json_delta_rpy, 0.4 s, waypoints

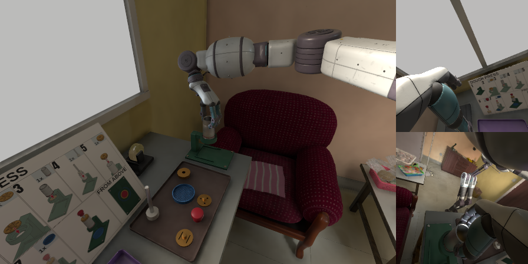R 531 -709 195, 1 1 -100, -63 77 0, 47, tips 21 24 154, 34 92 155, 9 91 155. L 761 -53 503, 0 0 -100, -100 0 0, 119, tips 22 14 152, 30 -130 154, 6 -130 154. Camera 473 1 584, 12 -84 -53, -99 -14 -1

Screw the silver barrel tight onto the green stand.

{"right": {"position": {"x": -0.9, "y": 0.2, "z": -0.3}, "rotation": {"roll": 0.3, "pitch": 0.5, "yaw": -9.0}, "grip": 0.25, "thumb": {"thumb_x": 2.2, "thumb_y": 20.9, "thumb_z": -5.6}, "index": {"index_x": -1.8, "index_y": -10.2, "index_z": -2.8}, "middle": {"middle_x": 0.0, "middle_y": -8.3, "middle_z": -3.3}}, "left": {"position": {"x": -0.5, "y": -0.4, "z": 0.3}}}
